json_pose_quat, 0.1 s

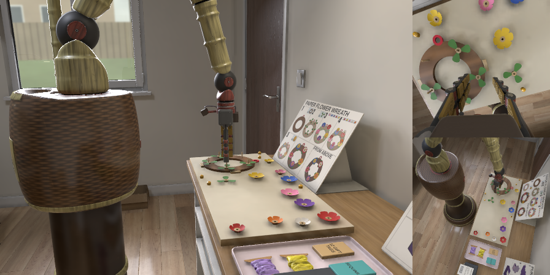R 524 -57 88, 1 0 -100, -49 -87 -1, 60. Base. Camera -34 -1180 445, 38 90 -22, 92 -39 -2
{"arm": {"position": [0.524, -0.057, 0.088], "rotation": [0.003, -0.968, 0.251, -0.005], "gripper": 0.060}, "base": [0.000, 0.000, 0.000]}

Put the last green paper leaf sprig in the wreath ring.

{"arm": {"position": [0.499, -0.102, 0.091], "rotation": [0.000, -0.975, 0.221, -0.001]}}
